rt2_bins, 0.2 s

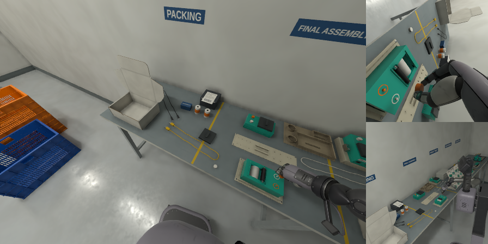R 368 -300 134, 39 -18 -90, 43 90 1, 6, tips 13 25 105, 13 52 106, 6 37 56, -8 35 50. Base. Camera 119 18 621, 61 19 -77, 30 -95 0

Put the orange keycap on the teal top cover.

0 128 128 128 128 128 128 255 128 128 128 128 128 128 128 128 128 128 128 128 118 123 121
